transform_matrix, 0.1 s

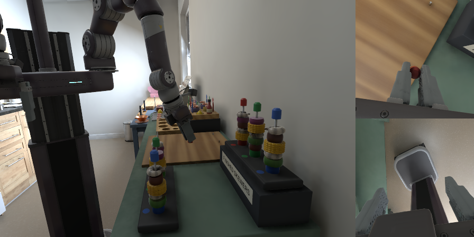R 309 -114 230, 0 0 -100, -26 -97 0, 94. L 408 371 98, 8 39 -92, 98 -19 0, 17. Base. Camera 921 -23 317, -81 55 -23, 57 82 -4
right matrix: 0.966 -0.258 -0.001 0.309 -0.258 -0.966 -0.001 -0.114 -0.001 0.001 -1.000 0.230; gripper: 0.094
left matrix: 0.177 0.981 0.077 0.408 0.902 -0.193 0.387 0.371 0.395 0.001 -0.919 0.098; gripper: 0.017
base: 0.000 0.000 0.000

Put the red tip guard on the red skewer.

right matrix: 0.966 -0.258 0.000 0.309 -0.258 -0.966 -0.001 -0.114 0.000 0.001 -1.000 0.231
left matrix: 0.189 0.979 0.076 0.412 0.900 -0.204 0.385 0.346 0.393 -0.005 -0.920 0.146; gripper: 0.000
